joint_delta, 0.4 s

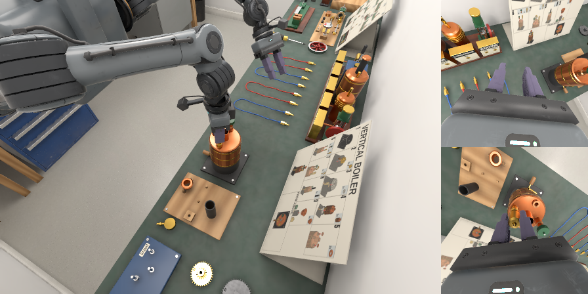R joints 118 6 -114 89 -70 28 134, 493 -8 227, 0 0 -100, -61 79 0, 24. L joints 122 73 -122 115 -41 -2 -78, 565 306 257, 61 -35 -71, -50 -87 0, 38. Torso joints 524. Base. Camera 701 -378 779, -27 50 -82, 89 45 -2

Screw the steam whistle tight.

R485504519492476486682476 L500500500500500500500500 B500500500
